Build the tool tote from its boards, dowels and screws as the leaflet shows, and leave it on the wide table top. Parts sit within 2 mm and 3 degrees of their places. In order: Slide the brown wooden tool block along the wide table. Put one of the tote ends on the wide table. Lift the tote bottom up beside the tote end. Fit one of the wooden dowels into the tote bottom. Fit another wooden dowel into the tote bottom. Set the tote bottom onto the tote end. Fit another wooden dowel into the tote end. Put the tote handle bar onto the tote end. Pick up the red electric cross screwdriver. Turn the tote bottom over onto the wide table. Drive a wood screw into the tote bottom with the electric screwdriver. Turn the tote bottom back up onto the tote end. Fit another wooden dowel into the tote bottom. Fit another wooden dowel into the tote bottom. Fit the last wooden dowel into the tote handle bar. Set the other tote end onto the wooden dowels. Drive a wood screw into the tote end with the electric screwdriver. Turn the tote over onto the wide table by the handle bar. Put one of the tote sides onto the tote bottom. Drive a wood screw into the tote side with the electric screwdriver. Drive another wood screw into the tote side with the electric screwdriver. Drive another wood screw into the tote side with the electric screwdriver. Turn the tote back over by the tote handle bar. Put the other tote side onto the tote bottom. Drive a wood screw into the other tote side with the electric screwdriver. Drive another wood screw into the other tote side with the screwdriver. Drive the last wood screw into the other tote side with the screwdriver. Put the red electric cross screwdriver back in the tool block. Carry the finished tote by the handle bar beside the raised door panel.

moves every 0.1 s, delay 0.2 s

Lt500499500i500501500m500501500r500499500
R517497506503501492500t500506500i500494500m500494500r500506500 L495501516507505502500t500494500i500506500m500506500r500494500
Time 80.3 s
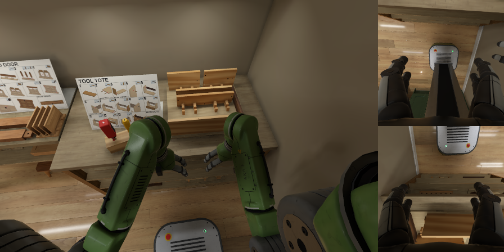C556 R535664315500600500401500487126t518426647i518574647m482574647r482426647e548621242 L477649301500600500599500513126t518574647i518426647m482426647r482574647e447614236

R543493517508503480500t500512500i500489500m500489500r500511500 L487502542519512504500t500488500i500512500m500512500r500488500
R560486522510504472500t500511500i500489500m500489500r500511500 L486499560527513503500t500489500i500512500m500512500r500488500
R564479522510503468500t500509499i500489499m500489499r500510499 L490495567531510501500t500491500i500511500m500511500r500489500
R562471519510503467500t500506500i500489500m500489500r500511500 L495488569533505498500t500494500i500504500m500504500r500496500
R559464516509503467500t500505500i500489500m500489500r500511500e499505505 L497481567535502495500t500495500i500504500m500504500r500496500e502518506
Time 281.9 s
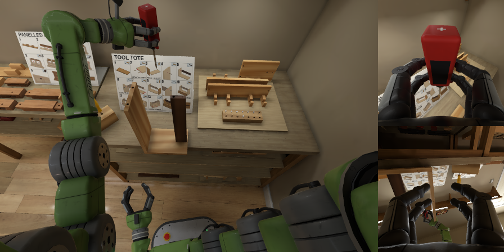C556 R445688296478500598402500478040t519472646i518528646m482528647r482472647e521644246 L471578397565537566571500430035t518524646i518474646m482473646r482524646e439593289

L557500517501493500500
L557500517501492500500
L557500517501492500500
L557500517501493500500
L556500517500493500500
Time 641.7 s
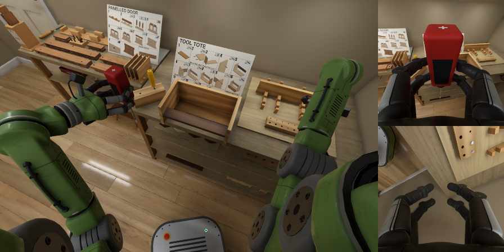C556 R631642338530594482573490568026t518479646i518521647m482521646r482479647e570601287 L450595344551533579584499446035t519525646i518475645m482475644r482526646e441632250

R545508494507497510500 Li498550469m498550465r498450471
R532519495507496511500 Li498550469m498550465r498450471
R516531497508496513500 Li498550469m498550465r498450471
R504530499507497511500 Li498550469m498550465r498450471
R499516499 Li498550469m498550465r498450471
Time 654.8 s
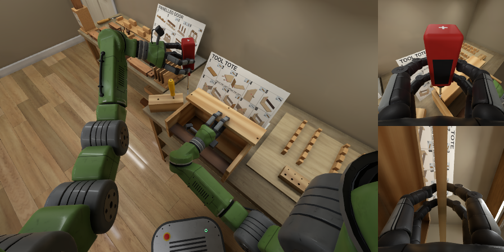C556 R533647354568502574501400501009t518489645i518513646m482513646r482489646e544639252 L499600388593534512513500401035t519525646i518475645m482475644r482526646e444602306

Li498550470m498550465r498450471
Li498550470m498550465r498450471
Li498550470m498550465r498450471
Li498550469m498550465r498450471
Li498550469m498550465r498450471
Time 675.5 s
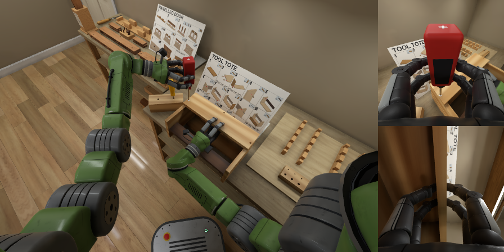C556 R531656355568494573496400495009t518488646i518513646m482513646r482488646e541641256 L499619389594533512513499401035t519525646i518475645m482476644r482526646e445608305

hold
hold
hold
R501499500
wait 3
R500499499501500499500
hold
hold
R501498500
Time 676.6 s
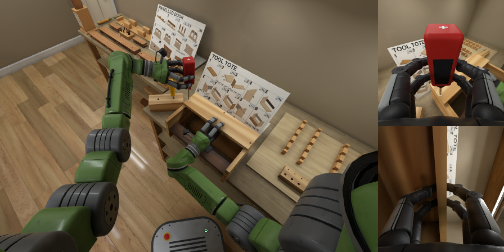C556 R531656355568494573496400495009t518488646i518513646m482513646r482488646e541641256 L499619389594532512513500401035t519525646i518475645m482476644r482526646e445608305

R502498501501499500500
hold
R501499500
hold
hold
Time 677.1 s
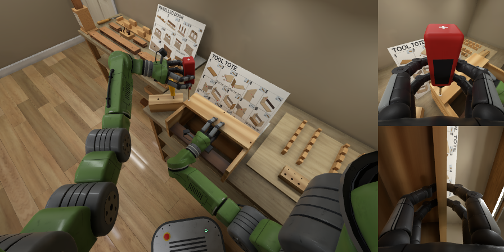C556 R531656355567494574496400495009t518488646i518513646m482513646r482488646e541641256 L499619389594532512513500401035t519525646i518475645m482476644r482526646e445608305

hold
Rt500517492i500470483m500470483r500525488
R500499499t500500501i500499500m500499500r500501500 Lm500548472
Rt500499500i500501500m500501500r500499500
R499499498t500499500i500501500m500501500
R496500494500500500500t500499499i500501499m500501499r500500499
R490501489t500499499i500502499m500502499r500499499
R485501483499500499500t500492500i500509500m500509500r500491500
R481500480497500496500t500489500i500511500m500511500r500487500
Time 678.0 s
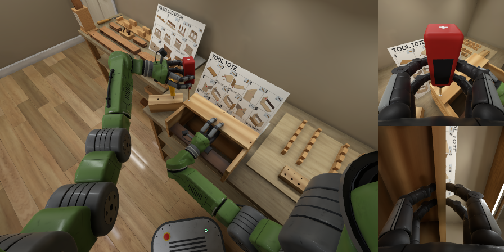C556 R530655354567493574496400495015t518484647i518515646m482516646r482485646e541641255 L499619389594532512513500401035t519525646i518475645m482476644r482526646e445608305

R482498484491500489500t500491500m500508500r500490500
R484495490484500481500t500496500i500504500m500504500
R486491494481500477500r500499500
R487489497480500477500
R489489499480500477500
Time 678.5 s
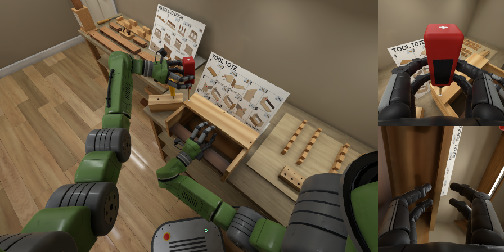C556 R521654347566492575476404511036t518474646i518526646m482526646r482474646e540640255 L499619389594532512513500401035t519525646i518475645m482476644r482526646e445608305

R490490499481500477500e496493502
R490491498481500477500e496492502 Le500502502
R490491498480500477500
R491492498480500477500
R491492497481500478500
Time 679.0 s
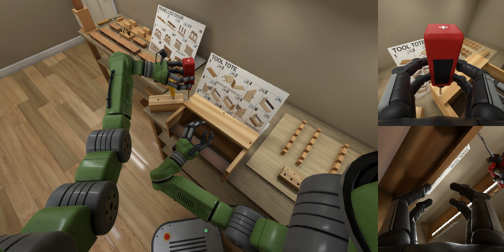C556 R514650346562493578440432542036t518474647i518526646m482526646r482474646e538638256 L499619389594532512513500401035t519525646i518475645m482476644r482526646e445609305

R491493497482500477500
R491494496482499476500
R492496495482499476500
R492496495483499476500
R493497495483499475500
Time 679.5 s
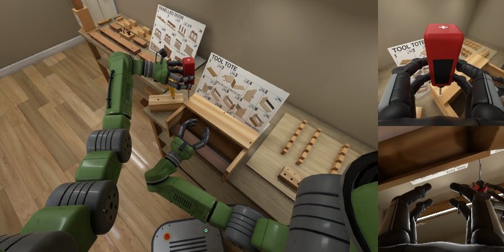C556 R509646345559495580421481558036t518474647i518526646m482526646r482474646e537636256 L499619389594532512513500401035t519525646i518475645m482476644r482526646e445609305

R493498494483499475500
R493499493483500475500
R493500492483500475500
R493499492483499476500
R494499492483499476500
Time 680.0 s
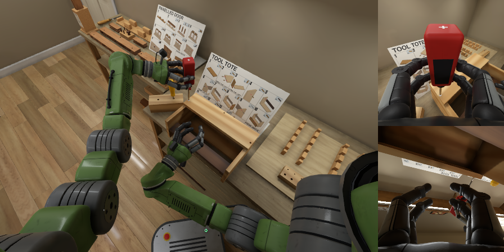C556 R505645342556495583424536554036t518474647i518526646m482526646r482474646e537634255 L499619389594532512513500401035t519525646i518475645m482476644r482526646e445609305

R495501492483499475500
R494501492483499475500
R495501491484499475500
R495502491486499474500e499493499 Le500500501
R495503491486499474500
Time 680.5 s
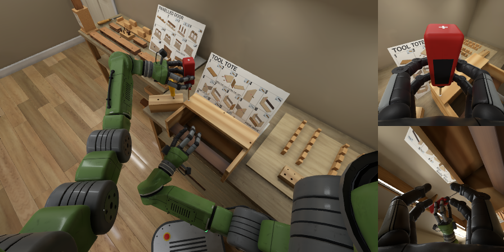C556 R501645338552497585450580534036t518474647i518526646m482526646r482474646e538631254 L499619389594532512513500401035t519525646i518475645m482475644r482526646e445609305

R495503491486499474500
R496503490486499474500
R497503490486499474500 Li499550470m499548471r499449468
R497503490486499474500
R497504490486499473500
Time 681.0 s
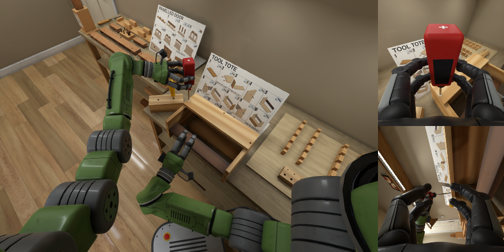C556 R499647333549495587494599509036t518474647i518526646m482526646r482474646e538629254 L499620389594532512513500401035t519525646i518475645m482476644r482526646e445610305

R497505490486499473500
R497505490486499474500
R498505489486499474500
R498505489487499473500
R498506490488499473500
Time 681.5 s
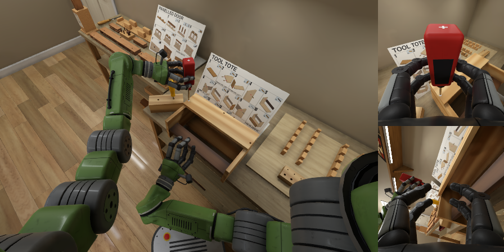C556 R497650328544496590542589483036t518474647i518526646m482526646r482474646e539627253 L499620389594532512513500401035t519525646i518475645m482476644r482526646e445610305

R499507490489499473500
R500508489489499472500
R500508488489499472500
R499507488489499473500
R500508488489500473500
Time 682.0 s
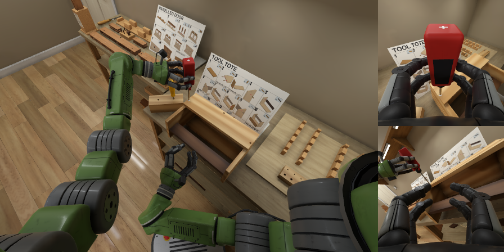C556 R496654322540494591580552468036t518474647i518526646m482526646r482474646e540626252 L499620389594532512513500401035t519525646i518475645m482476644r482526646e445610305

R500510487489499473500
R501511487489499472500
R502511487489499472500
R502511487489499473500e498495499 Le500500501
R502512488490500472500
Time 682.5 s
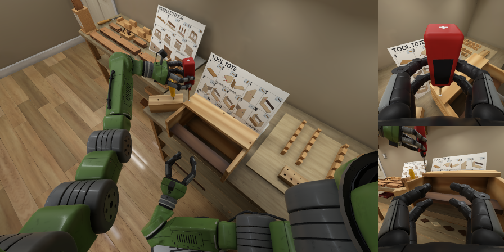C556 R496659316535494593593499464036t518474647i518526646m482526646r482474646e540625251 L499620389594532512513500401035t519525646i518475645m482476644r482526646e445610305

R503513488491500472500
R503513488491499472500
R504514487492499471500
R505515487492500471500
R506516487492500472500
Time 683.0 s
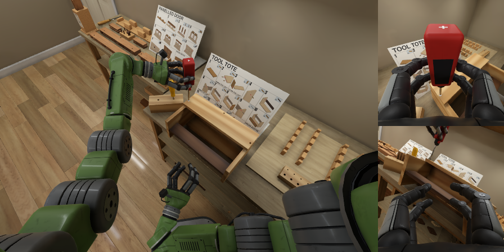C556 R497666309531493595579446471036t518474647i518526646m482526646r482474646e539624251 L499620389594532512513500401035t519525646i518475645m482476644r482526646e445610305

R506517486492499472500
R506518485492499471500e500507498 L500502499
R506518486492500471500e501510498 L500496499e500497502
R506517486492500472500 L500489498e500493503
R506517485492499472500 L501481499i499550470m499549471r499449469e500491503
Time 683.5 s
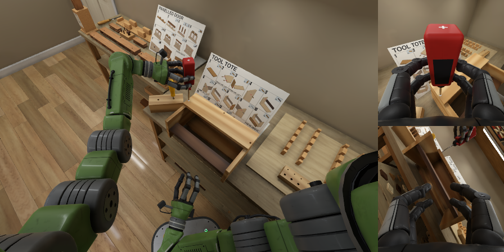C556 R499674302525492596539410482036t518474647i518526646m482526646r482474646e538625250 L499619389594532512513500401035t519525646i518475645m482476644r482526646e445610305

R506517485493499473500e501508498 L500478498i499550470m499549471r499449469e500491503
R504510490496500483500e503509500 L500484497i499550469m499549470r499449468
Li499550469m499549470r499449468
Li499550469m499549470r499449468
Li499550470m499549470r499449469
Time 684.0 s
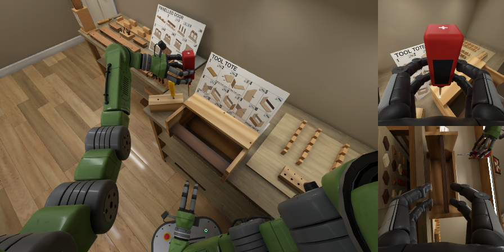C556 R502681296521493597499400493036t518474647i518526646m482526646r482474646e538629248 L499612389594533511512499401035t519525646i518475645m482475644r482526646e445607306

Li499550470m499549470r499449469
R500500499500500500500 Li499550470m499549470r499449469
Li499550470m499549470r499449469 B500500497
Lt500462480i499550470m499549470r499449469 B499500487
Li499550470m499549470r499449469 B497499472
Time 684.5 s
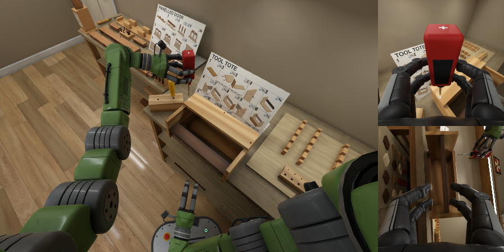C556 R502681296522493597499400493036t518474647i518526646m482526646r482474646e539629248 L499612389594533511512499401035t519525646i518475645m482475644r482526646e445607306

Li499550470m499549470r499449469 B495499458
Li499550470m499549470r499449469 B494499446
Li499550470m499549470r499449469 B493499436
Li499550470m499549470r499449469 B493499429
Li499550470m499549470r499449469 B492499426
